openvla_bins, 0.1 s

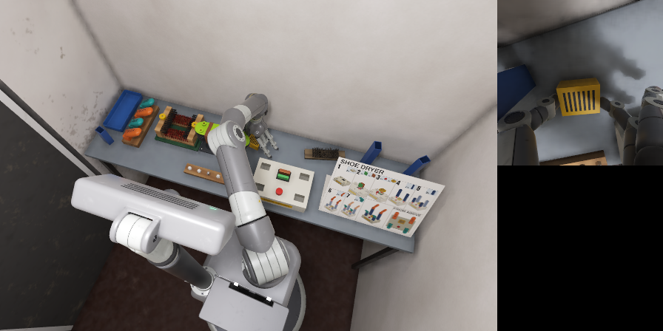R 28 -125 1548, -2 52 85, 80 52 -30, 64, tips 0 -45 175, 30 116 164, 0 42 178, -30 116 164. Base. Camera 1368, -1 -44 -90

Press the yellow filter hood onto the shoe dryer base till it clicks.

128 126 123 128 128 128 82 128 128 128 128 126 129 128 128 128 128 127 129 128 128 128
